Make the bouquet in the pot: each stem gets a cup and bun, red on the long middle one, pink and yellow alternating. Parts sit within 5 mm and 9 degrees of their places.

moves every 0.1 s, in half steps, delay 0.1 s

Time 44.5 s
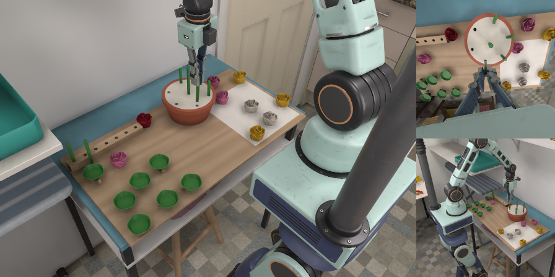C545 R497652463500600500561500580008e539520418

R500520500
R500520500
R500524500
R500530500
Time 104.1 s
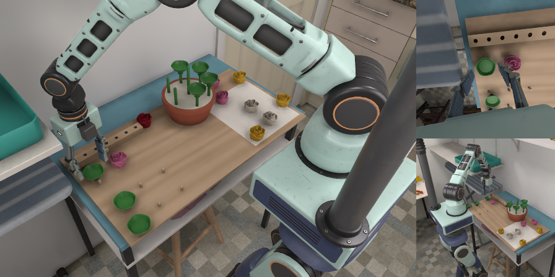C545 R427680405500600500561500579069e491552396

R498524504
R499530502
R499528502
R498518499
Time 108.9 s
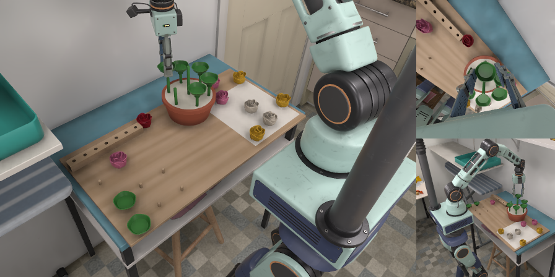C545 R473652479500600500474500597052e531535433

R500520500
R500524500
R500528500
R500530500
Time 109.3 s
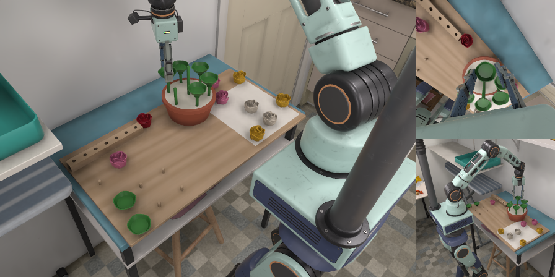C545 R473656479500600500474500597052e530537434

R500526500
R501520498
hold
hold
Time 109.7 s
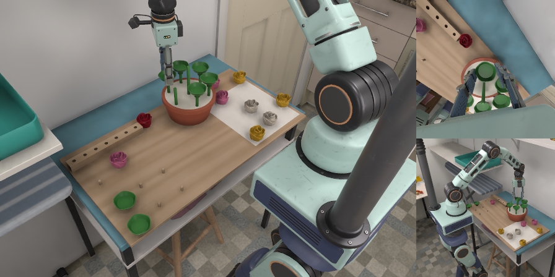C545 R473659479499600501474499597052e529539435

hold
R503510499
R503504499498500499512
R503502499
R501498498
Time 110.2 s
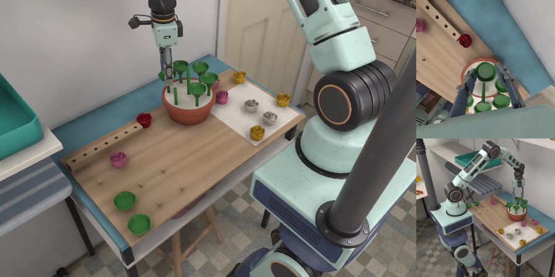C545 R473659479500600501474499597055e529539435

hold
R498496499
R499488502
R499476497500502500500
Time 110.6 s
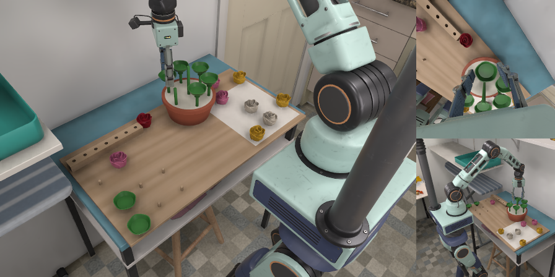C545 R473659479500600500474499597064e529538435

R496460485500510500500
R492452467500516500504
R488464438500522500500
R482482413500526500500
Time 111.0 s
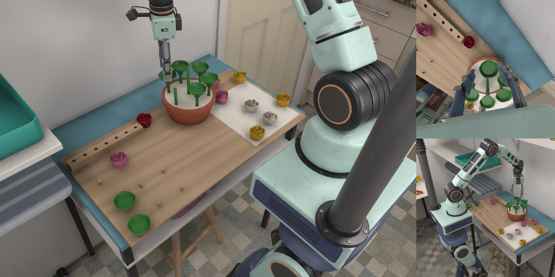C545 R472651476500600501480499598064e530534431

R478496403498526499500
R476506399498524499500
R478516400500522500500
R478520400500522500500
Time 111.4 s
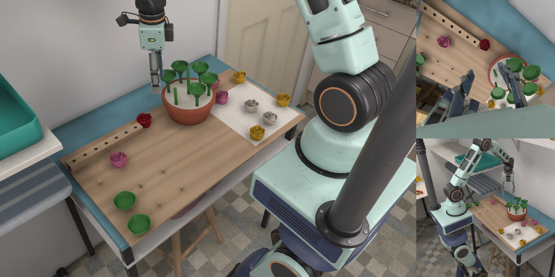C545 R468650456500600500499500600068e528527420

R479522401498522499500
R478524403498520499500
R478528405500520500500e474500467
R478530405500520500500
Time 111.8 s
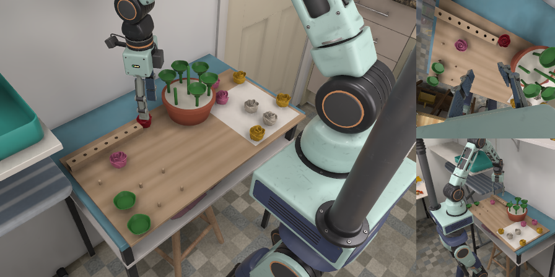C545 R464654436500600500514500599068e522525410

R480532404500520500500
R479534405499520502500
R478536407499520502500
R481540406500520500500
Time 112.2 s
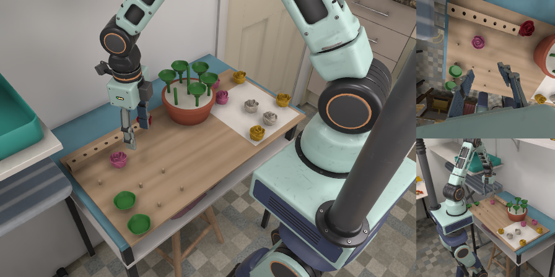C545 R458661413500600501531499595068e515526401

R480544408500522500500
R480546413499522502500
R482550422499522502500
R486550438500520500500
